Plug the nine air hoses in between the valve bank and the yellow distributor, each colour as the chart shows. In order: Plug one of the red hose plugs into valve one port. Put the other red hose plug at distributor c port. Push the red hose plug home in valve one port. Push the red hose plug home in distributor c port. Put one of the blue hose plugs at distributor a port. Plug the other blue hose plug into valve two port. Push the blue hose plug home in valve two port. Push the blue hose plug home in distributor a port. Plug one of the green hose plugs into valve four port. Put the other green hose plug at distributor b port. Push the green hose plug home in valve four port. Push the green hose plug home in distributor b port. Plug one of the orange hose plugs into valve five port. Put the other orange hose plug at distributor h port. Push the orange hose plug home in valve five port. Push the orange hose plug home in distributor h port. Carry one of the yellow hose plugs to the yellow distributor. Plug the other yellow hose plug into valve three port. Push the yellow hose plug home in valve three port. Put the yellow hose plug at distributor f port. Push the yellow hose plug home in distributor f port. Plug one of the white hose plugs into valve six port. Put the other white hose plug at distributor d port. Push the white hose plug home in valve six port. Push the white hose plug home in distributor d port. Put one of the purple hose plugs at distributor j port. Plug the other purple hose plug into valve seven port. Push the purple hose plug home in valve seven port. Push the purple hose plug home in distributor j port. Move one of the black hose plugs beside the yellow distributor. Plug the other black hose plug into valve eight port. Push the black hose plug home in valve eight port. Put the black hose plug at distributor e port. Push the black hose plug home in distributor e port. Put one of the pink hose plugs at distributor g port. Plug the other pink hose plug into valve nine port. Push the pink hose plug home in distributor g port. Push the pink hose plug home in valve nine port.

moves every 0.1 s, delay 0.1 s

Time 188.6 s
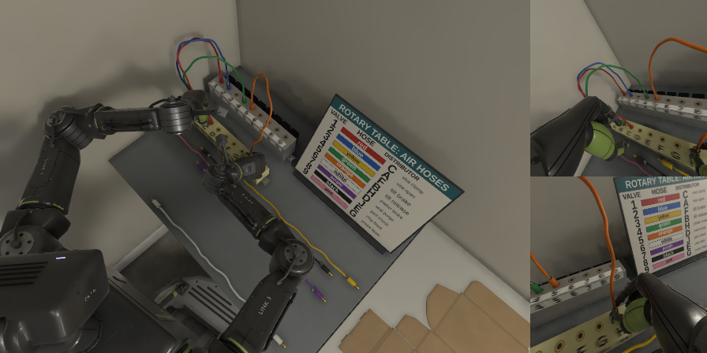C566 R492745373491574566600504509001t515534624i516556626m506544574r490540566l479539559e517702278 L460709384513599511505510401013t515473624i515433625m506457574r490460566l478461559e381685357

Rt501506498i501495498m500500499
R500500498t502520493i504481492m500500497r500500497l500501498
R500501499t503530487i506471485l501500497
R500502499t503531486i503469484m500500497l501500497
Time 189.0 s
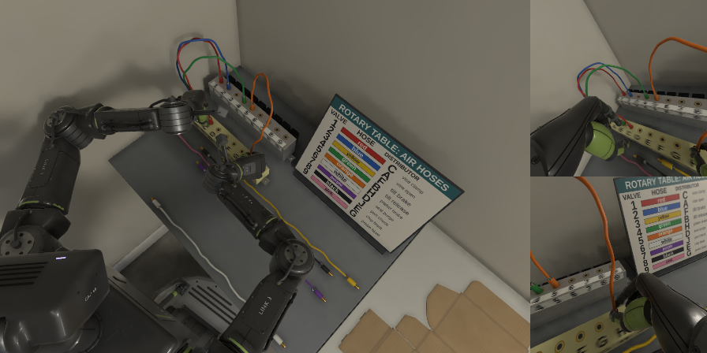C566 R492745373491574566600504509000t517537624i523554626m506544572r490540564l479539558e517702278 L460709384513599511505510401013t515473624i515433625m506457574r490460566l478461559e381685357

R499505498i498472485m500500497r500500497l501501497
R499509497i504470484m500500497l501500498
R498512498m500500497r500500497l500500498e497502501
R499513498m500500497r500501497l500500498
